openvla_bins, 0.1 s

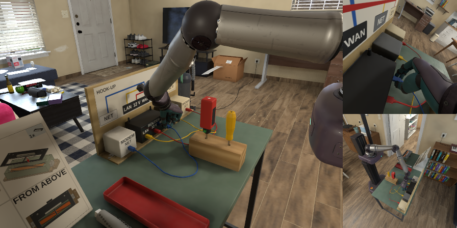R -16 46 974, -10 85 52, 66 -33 67, 9, tips 14 34 124, 24 57 126, 6 59 125, -10 43 56, -22 42 50. Base. Camera 1261, -2 -90 -43

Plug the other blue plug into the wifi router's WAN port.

126 128 129 128 129 128 0 128 130 126 128 126 127 128 127 127 128 128 128 128 128 128 128 128 128
